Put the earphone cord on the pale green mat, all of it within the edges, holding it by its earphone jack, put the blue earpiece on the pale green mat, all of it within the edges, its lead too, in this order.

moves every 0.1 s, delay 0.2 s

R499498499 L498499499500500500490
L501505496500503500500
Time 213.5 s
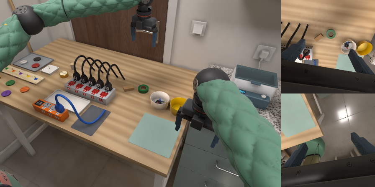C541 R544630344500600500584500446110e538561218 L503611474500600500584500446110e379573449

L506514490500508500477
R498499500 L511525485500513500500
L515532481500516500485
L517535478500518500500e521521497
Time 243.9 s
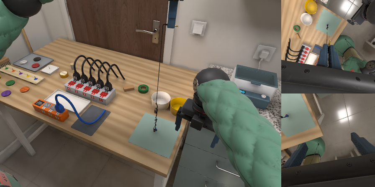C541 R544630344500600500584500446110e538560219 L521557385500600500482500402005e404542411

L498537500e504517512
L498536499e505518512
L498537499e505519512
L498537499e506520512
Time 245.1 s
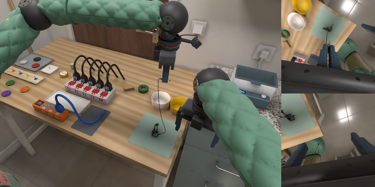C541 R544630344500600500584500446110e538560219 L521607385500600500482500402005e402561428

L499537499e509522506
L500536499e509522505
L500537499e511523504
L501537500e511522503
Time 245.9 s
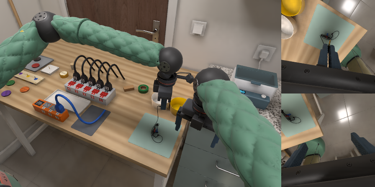C541 R544630344500600500584500446110e538560218 L523642385500600500482500402005e407576433

L507537499e516526498
L508536499e516526497
L507536499e516526496
L507535498e516526495
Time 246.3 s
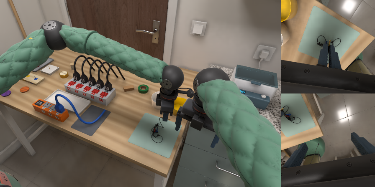C541 R544630344500600500584500446110e538560218 L527658384499600500482500402005e412585433

L506533499e513524496
L504531499e511523497
L501524499e510520497
L499516499e507516498
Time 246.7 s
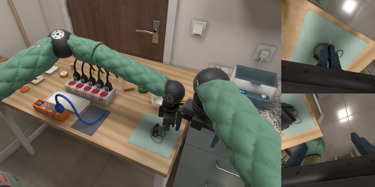C541 R544630344500600500584500446110e538560218 L530674384500600500482500402005e416593432

L498508499e506512498
L498503500500500499512e505508498
L499500500
L499499500500500500500
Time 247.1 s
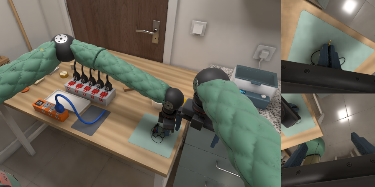C541 R544630344500600500584500446110e538560218 L530679384500600500482500402005e416596433

hold
hold
hold
hold
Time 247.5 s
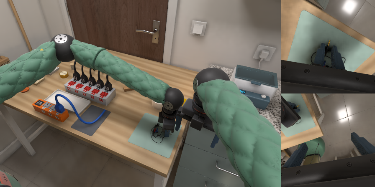C541 R544630344500600500584500446110e538560219 L530679384500600500482500402017e416596432

hold
hold
hold
hold
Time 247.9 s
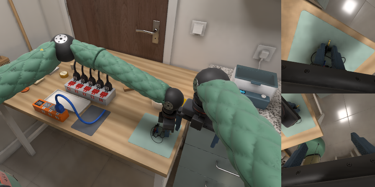C541 R544630344500600500584500446110e538560219 L530679384500600500482500402017e416596432

hold
hold
hold
hold
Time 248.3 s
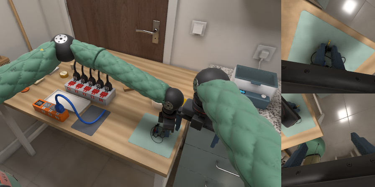C541 R544630344500600500584500446110e538560219 L530679384500600500482500402017e416596432

hold
hold
hold
hold
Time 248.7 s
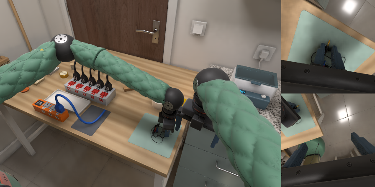C541 R544630344500600500584500446110e538560219 L530679384500600500482500402017e416596432

hold
hold
hold
hold
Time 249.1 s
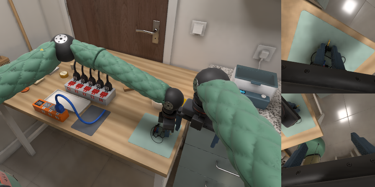C541 R544630344500600500584500446110e538560219 L530679384500600500482500402017e416596432

hold
hold
hold
hold
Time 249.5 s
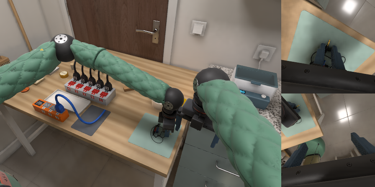C541 R544630344500600500584500446110e538560219 L530679384500600500482500402017e416596432

hold
hold
hold
hold
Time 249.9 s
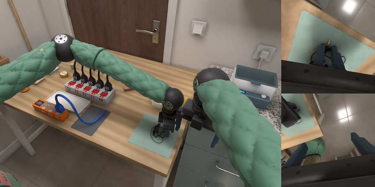C541 R544630344500600500584500446110e538560219 L530679384500600500482500402017e416596432

hold
hold
hold
hold
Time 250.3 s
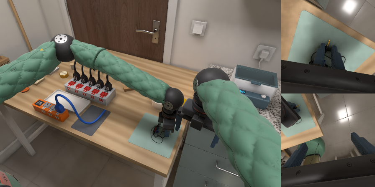C541 R544630344500600500584500446110e538560219 L530679384500600500482500402017e416596432

hold
hold
L499484500500502500500
L499471500500505500500
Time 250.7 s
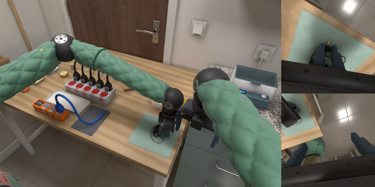C541 R544630344500600500584500446110e538560219 L530679384500600500482500402017e416596432

L497470499500507499500e500492498
L494479499500509500503e499495499
L492487500500513500500e499500501
L491494501500517500505e498505503
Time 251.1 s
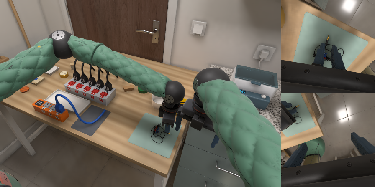C541 R544630344500600500584500446110e538560218 L529669384500600500472500404017e414591433

L490498501500519500500e498508504
L489499500500519500500e498508504
L489499500500519500500
L490500500500518500503
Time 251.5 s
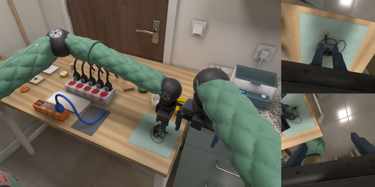C541 R544630344500600500584500446110e538560219 L526668384500600500448500415022e411592435

L491504500500516500500
L493509501500513500500
L495515501500509500500
L496519500500506500500e506514499
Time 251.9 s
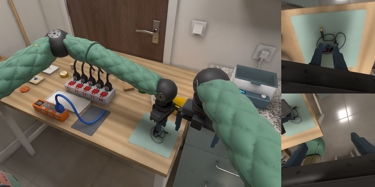C541 R544630344500600500584500446110e538560218 L522670384500600500429500430025e409595438

L497516501
L496510502
L496505503
L496503502
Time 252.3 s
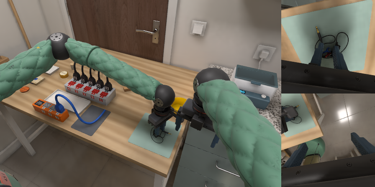C541 R544630344500600500584500446110e538560218 L521677385500600500425500434025e409598439

hold
hold
hold
hold
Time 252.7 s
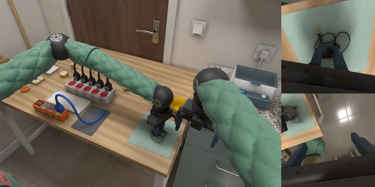C541 R544630344500600500584500446110e538560218 L521678386500600500425500434025e409599440

hold
hold
hold
hold
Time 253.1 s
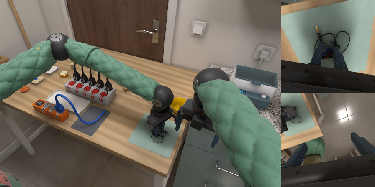C541 R544630344500600500584500446110e538560218 L521678386500600500425500434025e409599440

hold
hold
L498500501500500500496
L498500501500500500490
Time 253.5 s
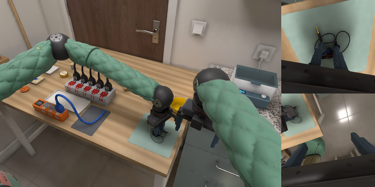C541 R544630344500600500584500446110e538560218 L521678386500600500425500434025e409599440

L498500500500500500490
L498501500500500500485
hold
L499500501
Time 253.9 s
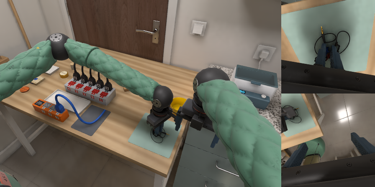C541 R544630344500600500584500446110e538560218 L520678386500600500425500434007e408599440

L500493500
L503486500
L507483502
L509486504
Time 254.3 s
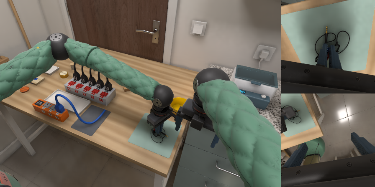C541 R544630344500600500584500446110e538560219 L521676386500600500425500434006e408598440

L507491503500500500500
hold
hold
hold
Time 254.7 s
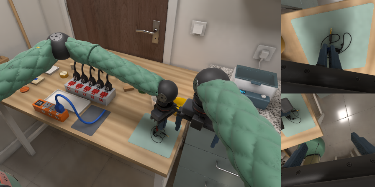C541 R544630344500600500584500446110e538560218 L524672387500600500425500434006e410597438

hold
hold
hold
hold
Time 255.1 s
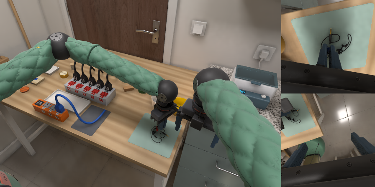C541 R544630344500600500584500446110e538560218 L524672387500600500425500434006e410597438

hold
hold
hold
hold
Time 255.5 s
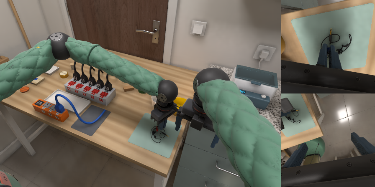C541 R544630344500600500584500446110e538560218 L524672387500600500425500434006e410597438

L507498506e510503493
L515499511
L515503511
L511508509
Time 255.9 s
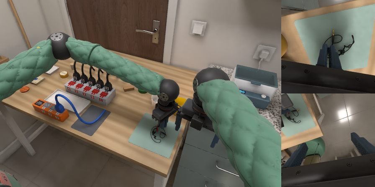C541 R544630344500600500584500446110e538560218 L528672389500600500425500434006e412597437

L506511505
L501513501
L499509500
L498503500500500500514
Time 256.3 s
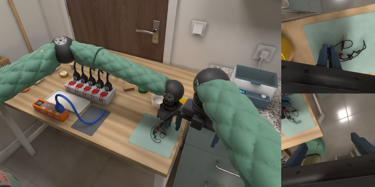C541 R544630344500600500584500446110e538560218 L531678392500600500425500434006e414601436

hold
hold
hold
L499498500
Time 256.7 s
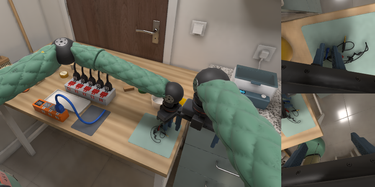C541 R544630344500600500584500446110e538560218 L531679392500600500425500434020e414602436

hold
hold
hold
hold
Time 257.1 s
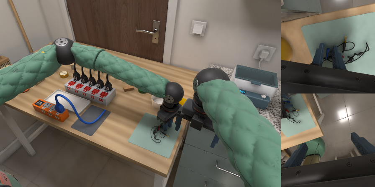C541 R544630344500600500584500446110e538560218 L531679392500600500425500434020e414602436

L499485500
L498470500500500500506e501488496
L494460501e498481497
L489456502500500500523e494481500
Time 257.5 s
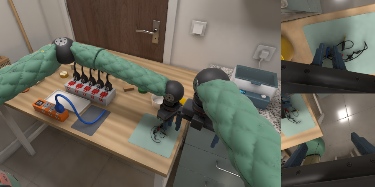C541 R544630344500600500584500446110e538560218 L531673392500600500425500434022e413599436

L481456505e486483506
L473458508500500500517e481482509
L471458509e478482510
L473463508500500500508e481485508
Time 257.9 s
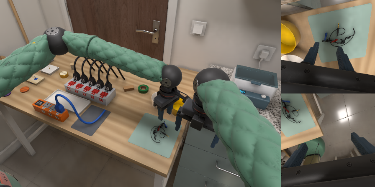C541 R544630344500600500584500446110e538560218 L524655395500600500425500434062e405588439

L479470506
L485479504
L491489502
hold
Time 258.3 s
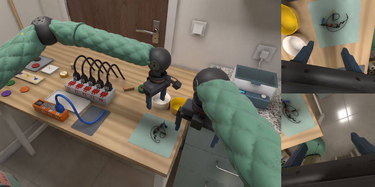C541 R544630344500600500584500446110e538560218 L515642398500600500425500434070e396581443

R499498499
L499498500
hold
hold
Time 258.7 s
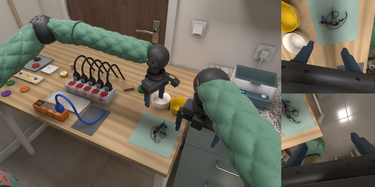C541 R544630344500600500584500446110e538560218 L514641398500600500425500434070e396581443

R498498500
hold
hold
hold
